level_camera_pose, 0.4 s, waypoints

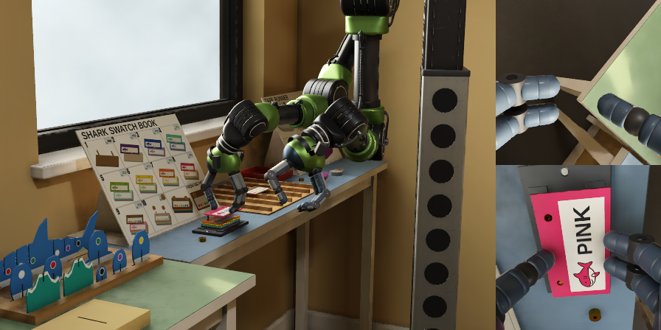R -59 450 1923, 1 100 0, 89 -1 -45, 39, tips 0 -28 145, 12 28 147, -12 28 147. L 92 363 1535, -23 85 -47, -92 -34 -17, 27, tips 0 23 129, 12 -22 131, -12 -22 131. Base. Camera 1270, 0 18 98, 100 0 0
R485612731501600500589499455039t500500500i500500500m500500500 L523591634477585453408466483027t500500500i500500500m500500500 B500500500

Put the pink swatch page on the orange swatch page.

R484616731500600499589499455024t500511497i500491498m500491498 L523591634476585453408465483028
